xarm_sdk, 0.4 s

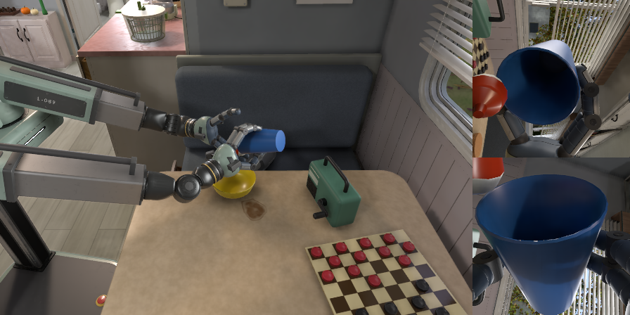R 781 229 235, 62 78 11, -30 11 95, 59, tips 0 -42 145, 12 35 147, -12 34 146. L 728 252 228, 93 -34 16, -15 5 99, 126, tips 0 77 144, 12 -78 144, -12 -77 145. Camera 845 -494 760, -13 77 -63, 99 16 -1
right.set_servo_cartesian([780.9, 228.5, 235.4, 83.6, 17.5, 139.5])
right.set_gripper_position(399)
right.move_thumb(0.0, -42.0, 145.3)
right.move_index(11.5, 34.9, 146.7)
right.move_middle(-11.5, 33.6, 146.4)
left.set_servo_cartesian([727.6, 252.3, 228.1, 81.1, 0.0, 70.1])
left.set_gripper_position(850)
left.move_thumb(0.0, 77.5, 143.9)
left.move_index(11.5, -77.6, 144.3)
left.move_middle(-11.5, -77.2, 144.6)

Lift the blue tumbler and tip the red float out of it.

right.set_servo_cartesian([805.8, 219.0, 241.3, 88.0, 6.0, 140.2])
right.set_gripper_position(298)
right.move_thumb(0.0, -32.7, 144.4)
right.move_index(11.5, 27.4, 145.8)
right.move_middle(-11.5, 28.0, 145.7)
left.set_servo_cartesian([727.5, 252.2, 228.1, 81.1, 0.0, 70.1])
left.set_gripper_position(747)
left.move_thumb(0.0, 67.7, 145.7)
left.move_index(11.5, -58.6, 146.5)
left.move_middle(-11.5, -57.7, 146.7)
